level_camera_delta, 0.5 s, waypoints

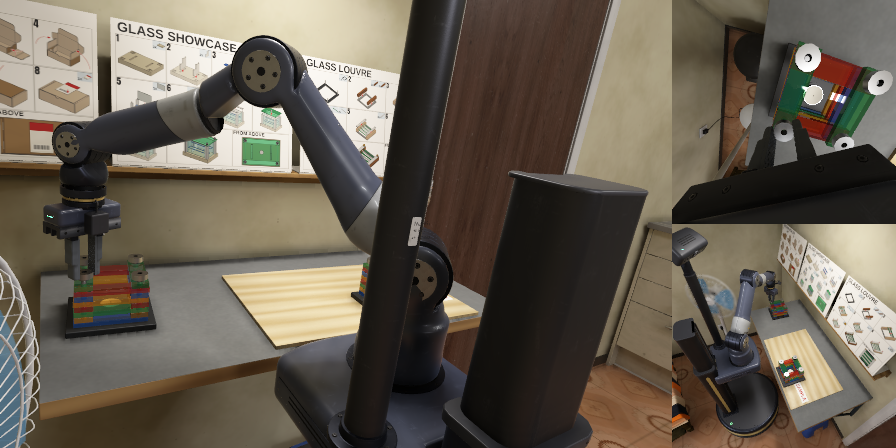R -402 343 755, 0 100 0, 48 0 88, 26. Base. Camera 463, 3 26 97, 99 -14 0

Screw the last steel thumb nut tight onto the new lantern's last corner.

R499503500499578501492 B500500499
